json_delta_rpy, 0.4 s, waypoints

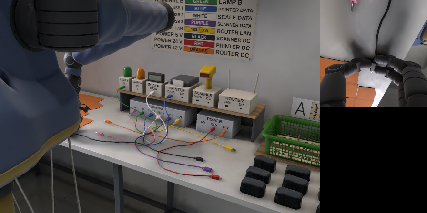R 543 204 2, -3 12 -99, -100 -9 2, 5, tips 0 -16 158, 15 12 158, -15 12 160. Base. Camera -550 -763 662, 85 39 -35, 42 -91 0

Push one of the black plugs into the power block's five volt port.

{"arm": {"position": {"x": -0.2, "y": -0.5, "z": 1.7}, "rotation": {"roll": 0.1, "pitch": 0.0, "yaw": 0.0}, "grip": 0.00, "thumb": {"thumb_x": 0.0, "thumb_y": 12.4, "thumb_z": -7.5}, "index": {"index_x": 0.0, "index_y": -8.3, "index_z": -4.2}, "middle": {"middle_x": 0.0, "middle_y": -11.3, "middle_z": -5.6}}, "base": {"forward": 0.2, "left": 0.0, "turn_left": 0.0}}
